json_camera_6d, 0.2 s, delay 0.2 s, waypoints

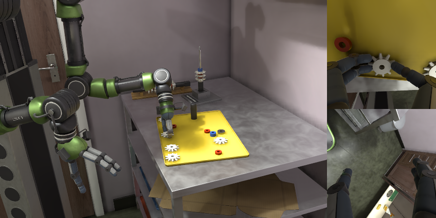R -187 200 924, 60 79 14, 74 -48 -48, 126, tips 0 -75 146, 12 74 147, -12 74 147. L 22 109 1352, 7 92 39, 13 38 -92, 35, tips 0 27 129, 12 -26 130, -12 -25 130. Base. Camera 1435, -7 -92 -39
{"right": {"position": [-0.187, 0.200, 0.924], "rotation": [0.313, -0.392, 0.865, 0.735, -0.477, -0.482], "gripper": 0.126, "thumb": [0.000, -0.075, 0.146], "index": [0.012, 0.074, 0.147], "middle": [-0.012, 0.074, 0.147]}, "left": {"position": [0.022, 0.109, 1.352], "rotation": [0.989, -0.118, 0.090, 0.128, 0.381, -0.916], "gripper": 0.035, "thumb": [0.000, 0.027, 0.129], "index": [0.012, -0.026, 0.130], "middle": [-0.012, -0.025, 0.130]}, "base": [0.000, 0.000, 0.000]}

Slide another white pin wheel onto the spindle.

{"right": {"position": [-0.187, 0.199, 0.924], "rotation": [0.313, -0.391, 0.865, 0.735, -0.477, -0.482], "gripper": 0.126, "thumb": [0.000, -0.075, 0.146], "index": [0.012, 0.074, 0.147], "middle": [-0.012, 0.074, 0.147]}, "left": {"position": [0.022, 0.109, 1.351], "rotation": [0.988, -0.117, 0.100, 0.138, 0.381, -0.914], "gripper": 0.019, "thumb": [0.000, 0.022, 0.128], "index": [0.012, -0.021, 0.130], "middle": [-0.012, -0.022, 0.130]}, "base": [0.000, 0.000, -0.001]}
